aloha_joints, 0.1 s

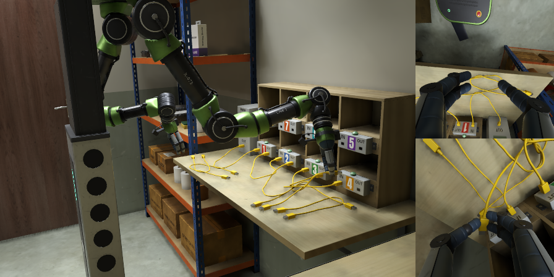R joints 12 24 81 -38 -107 -73, 601 -400 995, 21 -5 -98, 58 81 8, 8, tips 0 -15 143, 12 10 146, -12 10 146. L joints -27 -35 135 -43 -104 -66, 284 218 977, 27 0 -96, 0 100 0, 46, tips 0 32 145, 12 -32 146, -12 -31 146. Torso joints 755. Base. Camera -244 -1295 1402, 40 89 -23, 91 -42 -5
[-0.480, -0.609, 2.363, -0.758, -1.820, -1.157, 0.37, 0.000, 0.032, 0.145, 0.012, -0.032, 0.146, -0.012, -0.031, 0.146, 0.212, 0.412, 1.420, -0.666, -1.866, -1.275, 0.06, 0.000, -0.015, 0.143, 0.012, 0.010, 0.146, -0.012, 0.010, 0.146, 0.755, 0.000, 0.000, 0.000]

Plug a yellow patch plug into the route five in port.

[-0.482, -0.611, 2.364, -0.758, -1.820, -1.154, 0.37, 0.000, 0.033, 0.145, 0.012, -0.032, 0.146, -0.012, -0.031, 0.146, 0.188, 0.373, 1.611, -0.643, -1.776, -1.682, 0.00, 0.000, 0.012, 0.129, 0.012, -0.012, 0.134, -0.012, -0.014, 0.134, 0.755, 0.000, 0.000, 0.000]
